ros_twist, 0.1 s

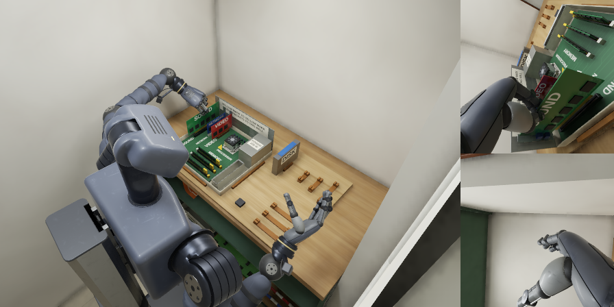R 422 -193 341, 44 58 68, 82 -57 -5, 96, tips 15 -12 123, 21 106 124, 4 106 125, -13 107 122, -28 104 102. L 553 511 136, 49 -8 -87, -6 99 -12, 0, tips 15 -42 123, 23 -52 125, 6 -52 125, -10 -43 55, -22 -42 51. Base. Camera -81 -491 1088, 43 55 -72, 78 -63 -2

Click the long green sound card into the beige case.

right_twist: {linear: {x: 0.000, y: 0.000, z: 0.000}, angular: {x: 0.00, y: 0.00, z: 0.00}}
right_gripper: {position: 0.096}
right_thumb: {thumb_x: 0.000, thumb_y: 0.000, thumb_z: 0.000}
right_index: {index_x: 0.000, index_y: 0.000, index_z: 0.000}
right_middle: {middle_x: 0.000, middle_y: 0.000, middle_z: 0.000}
right_ring: {ring_x: 0.000, ring_y: 0.000, ring_z: 0.000}
right_little: {little_x: 0.000, little_y: 0.000, little_z: 0.000}
left_twist: {linear: {x: -0.002, y: 0.002, z: -0.039}, angular: {x: 0.04, y: 0.04, z: 0.00}}
left_gripper: {position: 0.000}
left_thumb: {thumb_x: 0.000, thumb_y: 0.000, thumb_z: 0.000}
left_index: {index_x: 0.000, index_y: 0.000, index_z: 0.000}
left_middle: {middle_x: 0.000, middle_y: 0.000, middle_z: 0.000}
left_ring: {ring_x: 0.000, ring_y: 0.000, ring_z: 0.000}
left_little: {little_x: 0.000, little_y: 0.000, little_z: 0.000}
cmd_vel: {linear: {x: 0.000, y: 0.000}, angular: {z: 0.00}}
